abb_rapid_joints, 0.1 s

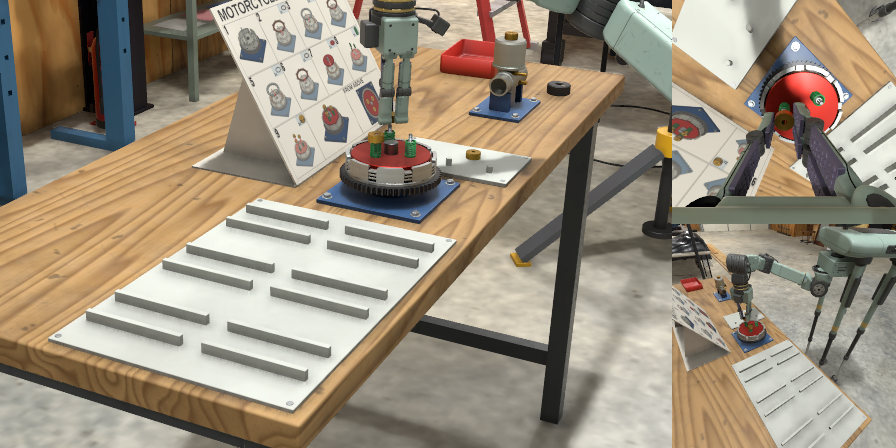R joints 24 105 -74 92 -75 105 -172, 699 204 122, 0 0 -100, -89 46 0, 23. Torso joints 618. Base. Camera -447 1326 626, 69 -61 -40, -66 -75 2
MoveAbsJ [24.4,104.5,-74.5,91.7,-74.6,104.8,-171.6], vmax, fine, tool0;
g_MoveTo 22.9;
Set_torso [618.1];
Set_base [0.0,0.0,0.0];

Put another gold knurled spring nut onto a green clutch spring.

MoveAbsJ [24.7,104.6,-74.7,92.0,-74.5,104.4,-169.1], vmax, fine, tool0;
g_MoveTo 0.0;
